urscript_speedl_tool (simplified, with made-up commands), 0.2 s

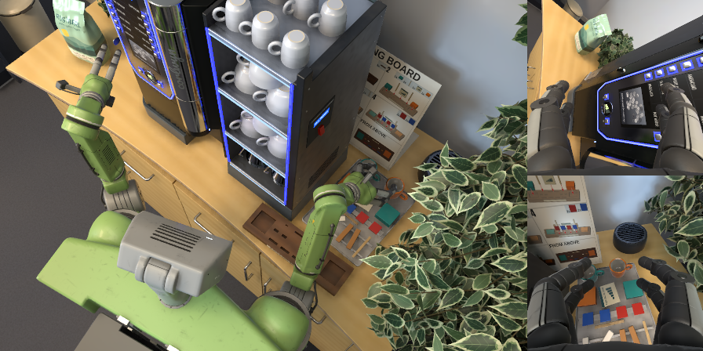R 315 1282 627, 66 56 50, 61 0 -79, 66, tips 18 -41 147, 18 41 147, -18 41 147, -18 -41 146. L -449 1047 837, -9 44 89, 46 -78 43, 126, tips 18 74 147, 18 -74 147, -18 -74 147, -18 74 147. Base. Camera 1493, -1 89 45, 100 2 0

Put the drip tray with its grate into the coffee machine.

right: speedl(in_tool([0.000, -0.021, 0.023, -0.01, -0.02, -0.02]), a=5)
right: rq_move(120)
right: set_thumb([0.000, 0.000, 0.000])
right: set_index([0.000, 0.000, 0.000])
right: set_middle([0.000, 0.000, 0.000])
right: set_ring([0.000, 0.000, 0.000])
left: speedl(in_tool([-0.006, 0.003, 0.038, 0.03, -0.01, 0.01]), a=5)
left: rq_move(0)
left: set_thumb([0.000, 0.000, 0.000])
left: set_index([0.000, 0.000, 0.000])
left: set_middle([0.000, 0.000, 0.000])
left: set_ring([0.000, 0.000, 0.000])
set_base([0.107, 0.030, 0.00])
